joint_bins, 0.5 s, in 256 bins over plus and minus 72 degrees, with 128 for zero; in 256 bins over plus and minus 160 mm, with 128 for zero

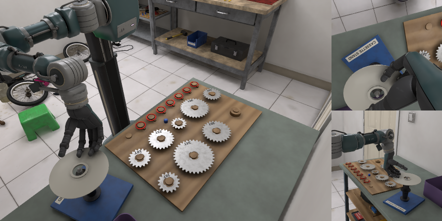R joints 87 98 -87 108 76 -81 -107, 398 -554 172, 42 -68 -60, -23 56 -80, 66, tips 27 -13 123, 21 58 125, 3 77 126, -13 59 121, -28 63 109. Torso joints 711. Base. Camera 815 -719 653, -42 61 -67, 84 55 -4

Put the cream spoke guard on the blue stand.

126 128 127 128 127 131 129 168 128 128 128 128 128 128 128 128 128 128 128 128 128 128 128 128 128 128 128
